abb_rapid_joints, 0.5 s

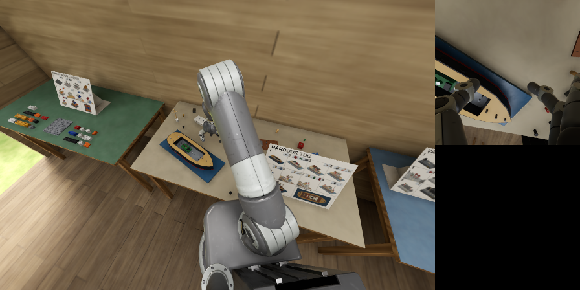R joints -21 46 -13 100 5 42 91, 613 107 125, 0 0 -100, -23 -97 0, 91, tips 0 -65 176, 30 121 160, 0 49 177, -30 124 157. Torso joints 889. Base. Camera 12 149 927, 57 -7 -82, -12 -99 0
MoveAbsJ [-21.2,46.0,-13.2,99.6,5.2,41.9,91.4], vmax, fine, tool0;
g_MoveTo 90.6;
Set_thumb [0.0,-65.1,175.8];
Set_index [30.3,121.2,160.1];
Set_middle [0.0,48.8,177.2];
Set_ring [-30.3,124.4,157.3];
Set_torso [888.7];
Set_base [0.0,0.0,0.0];

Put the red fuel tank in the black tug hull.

MoveAbsJ [-4.2,44.2,-5.2,102.8,-3.3,38.7,57.7], vmax, fine, tool0;
g_MoveTo 58.6;
Set_thumb [0.0,-45.9,172.4];
Set_index [30.3,125.4,156.1];
Set_middle [0.0,32.9,160.1];
Set_ring [-30.3,124.0,157.7];
Set_base [0.1,0.0,0.0];
